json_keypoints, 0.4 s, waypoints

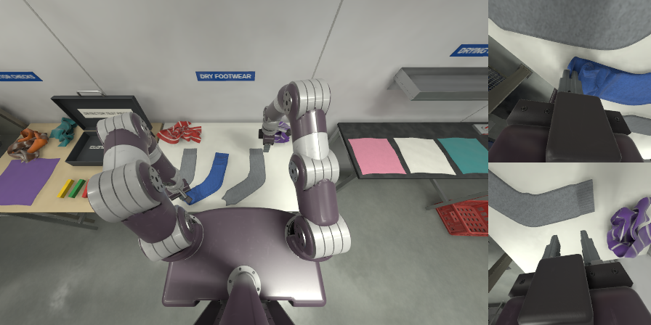R 504 -113 1000, 0 0 -100, 100 -4 0, 42. L 266 308 890, -6 7 -100, 59 -80 -9, 4. Base. Head 0 60. Camera 9 1 1690, 50 0 -87, 0 -100 0
{"right": {"points": [503.3, -113.0, 1119.7, 473.0, -111.4, 999.5, 534.8, -113.8, 999.8]}, "left": {"points": [273.4, 298.9, 1009.4, 273.2, 298.1, 888.8, 259.3, 317.1, 891.0]}, "base": [0.0, 0.0, 0.000], "head": [0.000, 1.048]}

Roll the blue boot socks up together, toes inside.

{"right": {"points": [503.5, -112.8, 1119.5, 473.0, -111.2, 999.4, 534.9, -113.6, 999.6]}, "left": {"points": [295.9, 270.0, 1011.4, 280.2, 291.5, 893.8, 267.4, 309.0, 900.9]}}
